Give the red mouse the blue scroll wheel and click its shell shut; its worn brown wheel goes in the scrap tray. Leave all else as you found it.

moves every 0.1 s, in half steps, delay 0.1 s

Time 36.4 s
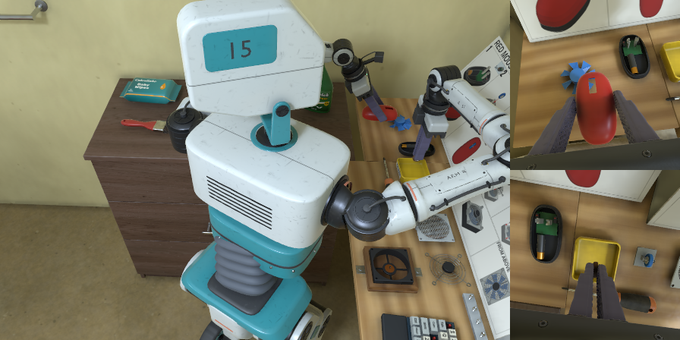C547 R615726472501600500495500400006e627655398 L600725522557582498494501400059e486673522

hold
R504518500501500502500
R506536499
R506544499
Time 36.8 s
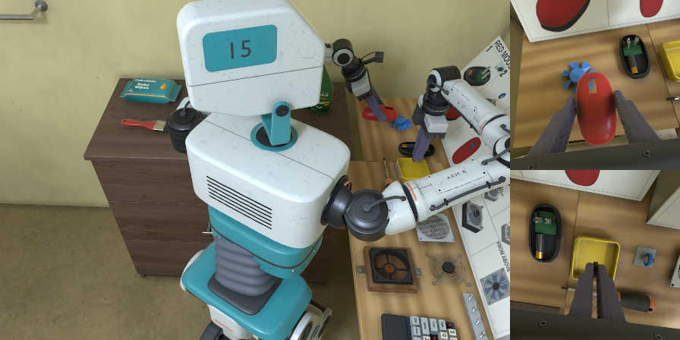C547 R615727472500600500495500400006e627656398 L600725522557582498494501400059e486673522

R503540501
R500536500
R500532500500500500519
R500520500
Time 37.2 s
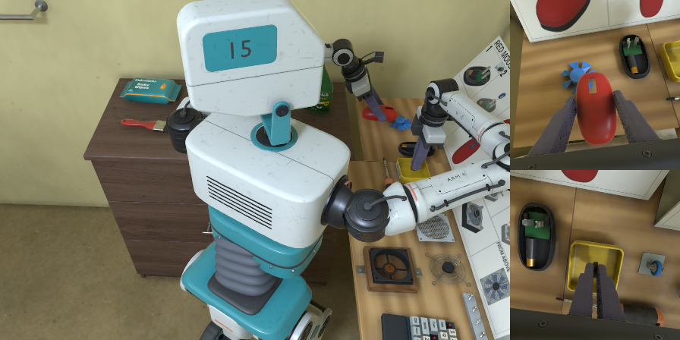C547 R616736472500600500496500400006e628659398 L600725522557582498494501400059e486673522

hold
hold
hold
hold
hold
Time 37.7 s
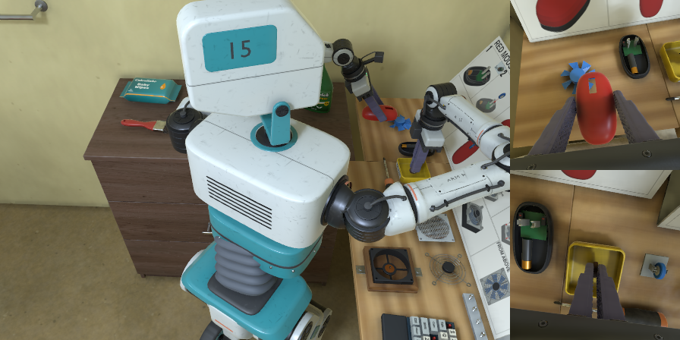C547 R616738472500600500495500400006e629660398 L600725522557582498494501400059e486673522

hold
hold
hold
hold
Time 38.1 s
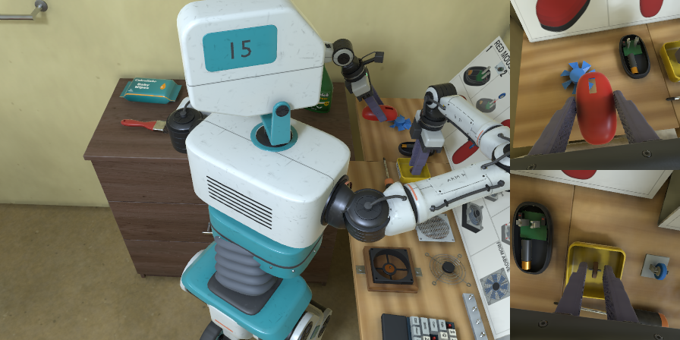C547 R616739472500600500496500400025e629660399 L600725522557582498494501400059e486673522

hold
hold
hold
hold
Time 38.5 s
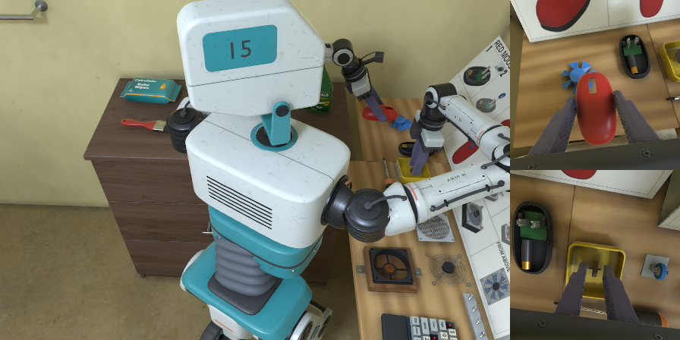C547 R616739472500600500496500400025e629660398 L600725522557582498494501400059e486673522

hold
hold
R500484500500500500506
R502466499
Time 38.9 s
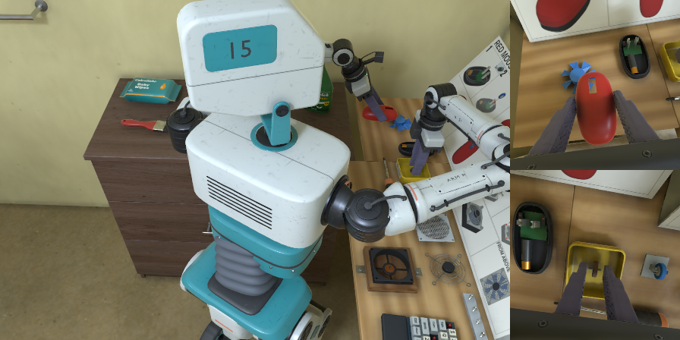C547 R616738472500600500496500400025e629660398 L600725522557582498494501400059e486673522

R502450492
R502444480e497474476
R505458453
R506480427500498500500
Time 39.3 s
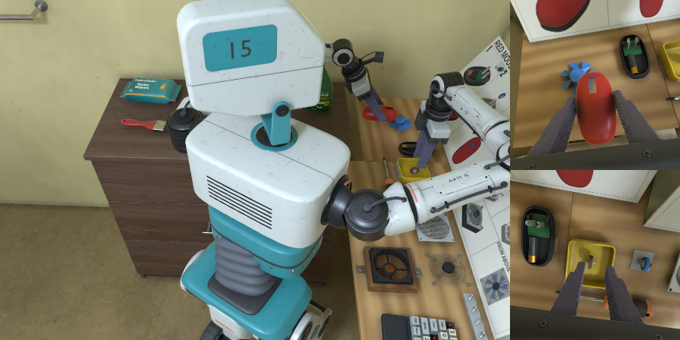C547 R617727469500600500495500400031e628657395 L600725522557582498494501400059e486673522

R509494413
R508498416500498500500
R506500436497498499500
R503500459
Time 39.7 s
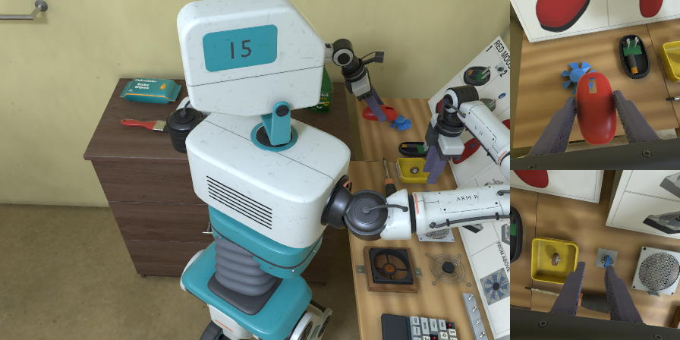C547 R618726450500600501497501400031e630659377 L600725522557582498494501400059e486673522

R502500480
hold
hold
R500502500
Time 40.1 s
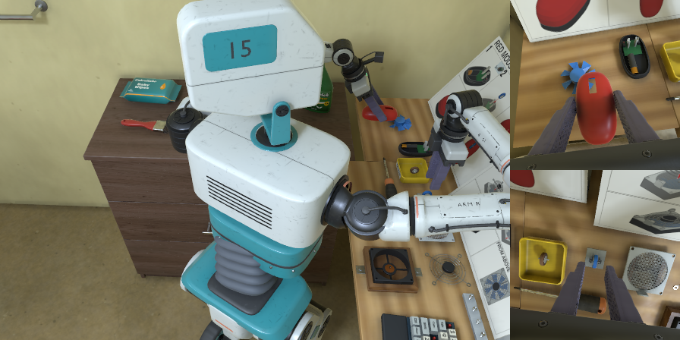C547 R619726447500600500497500400031e630661372 L600725522557582498494501400059e486673522

hold
hold
R500518500
R499534498500504500500
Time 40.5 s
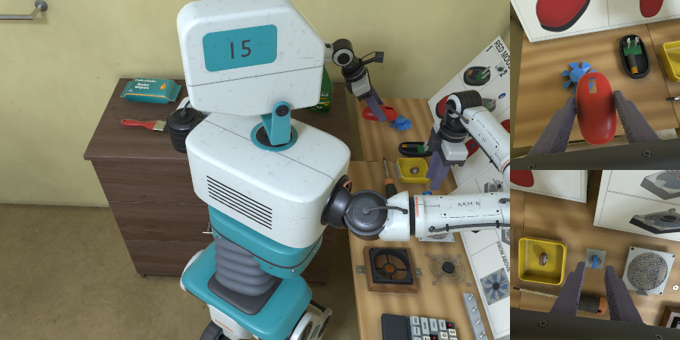C547 R619726447500600500497500400031e630661373 L600725522557582498494501400059e486673522

R499538498
R499536498
R500530500e501504497
R500524500e500500500
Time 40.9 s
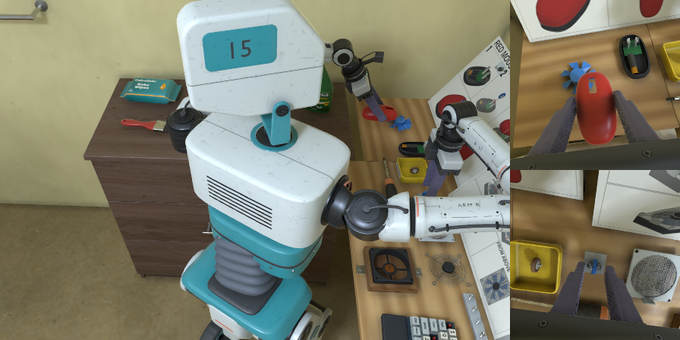C547 R619735446500600499495499400031e630663373 L600725522557582498494501400059e486673522

R500512500
R500504500500502500500
hold
R500500500500500500468
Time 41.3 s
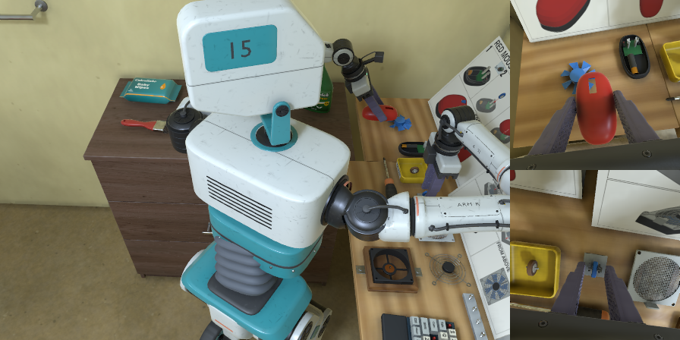C547 R619737446500600500495500400031e630663373 L600725522557582498494501400059e486673522

hold
hold
hold
hold
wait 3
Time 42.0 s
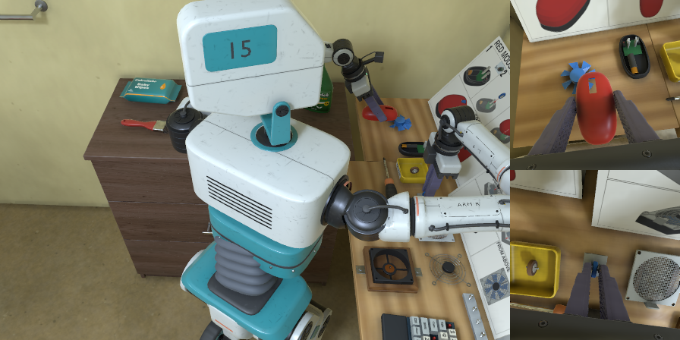C547 R619737447500600500495500400007e630663373 L600725522557582498494501400059e486673522

hold
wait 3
R500486500
R500470500
R500460504
